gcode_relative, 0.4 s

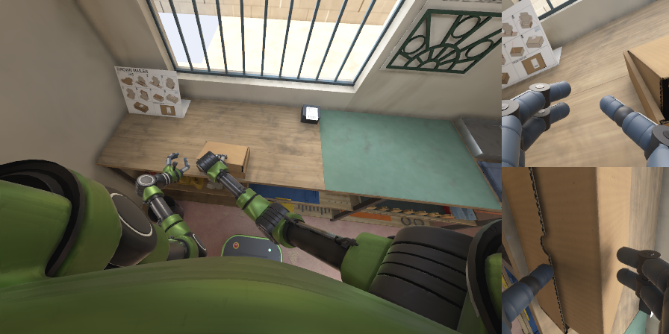R 511 213 130, 71 -4 -70, 70 -2 71, 61, tips 0 -40 145, 12 38 146, -12 38 146. L 504 437 160, 95 8 -31, -8 -87 -48, 28, tips 0 23 145, 12 -22 146, -12 -23 147. Base. Camera 97 11 925, 46 6 -88, 12 -99 0

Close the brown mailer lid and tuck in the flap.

T1 G91 G1 X-2.2 Y-0.3 Z-38.3 A0.1 B-1.6 C0.0 S62.0
T2 G91 G1 X0.0 Y0.0 Z0.0 A0.0 B0.0 C0.0 S28.1
